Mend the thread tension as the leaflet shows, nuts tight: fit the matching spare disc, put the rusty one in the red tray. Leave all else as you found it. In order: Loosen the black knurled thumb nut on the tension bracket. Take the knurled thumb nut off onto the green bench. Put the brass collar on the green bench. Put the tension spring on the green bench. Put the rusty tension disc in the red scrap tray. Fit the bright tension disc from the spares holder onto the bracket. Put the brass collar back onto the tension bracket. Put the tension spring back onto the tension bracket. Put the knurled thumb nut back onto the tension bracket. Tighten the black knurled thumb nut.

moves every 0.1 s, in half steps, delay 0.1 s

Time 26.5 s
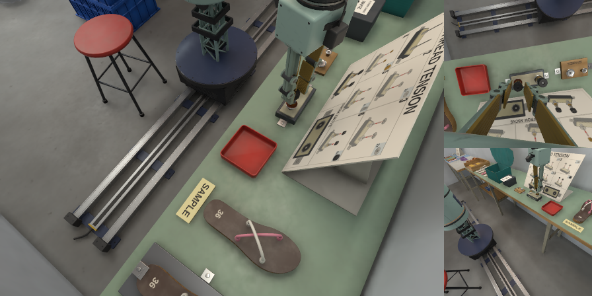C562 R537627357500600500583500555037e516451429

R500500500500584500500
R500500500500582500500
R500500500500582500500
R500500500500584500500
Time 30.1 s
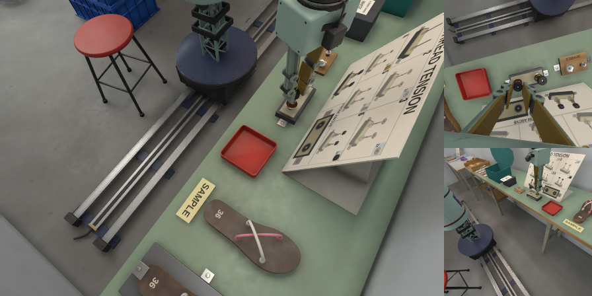C562 R537627357500600500580500560026e516452429

R500500500500416500500
R500500500500418500500
R500500500500418500500
R500500500500416500500
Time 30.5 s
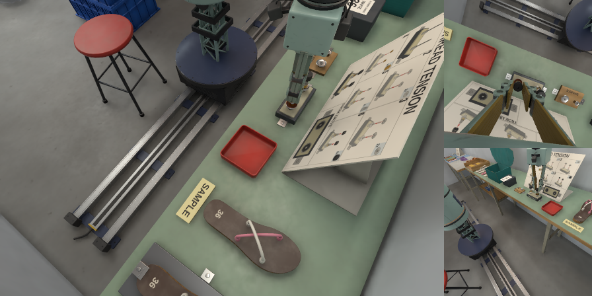C562 R537627357500600500522500598026e516452429

R500500500500418500500
R500500500500418500500
R500500500500416500500
R500500500500416500500
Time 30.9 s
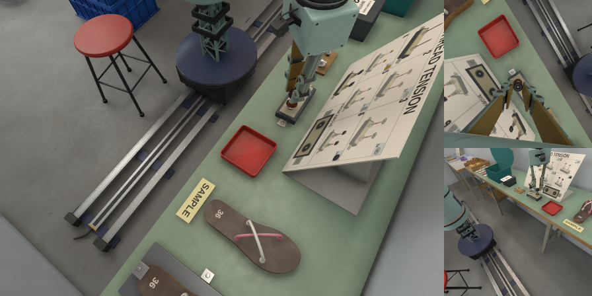C562 R537627357500600500469500595026e516452429

R500500500500418500500
R500500500500418500500
R500500500500418500500
R500500500500416500500
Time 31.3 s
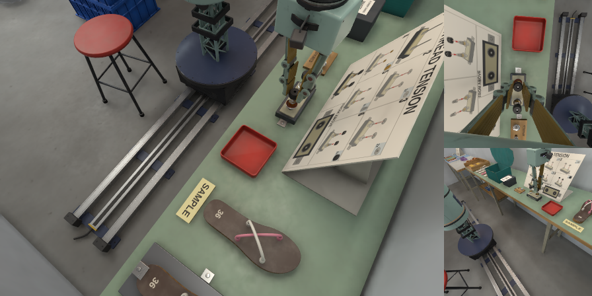C562 R537627357500600500415500553026e516451429

R500500500500416500500
R500500500500418500500
R500500500500428500510
R500500500500458500500
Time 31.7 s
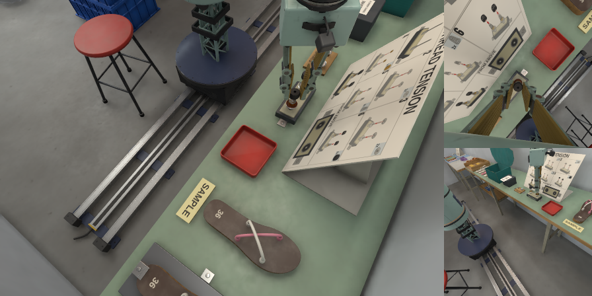C562 R537627357500600500400500502026e516451429

hold
hold
hold
hold
R500500500500534500500
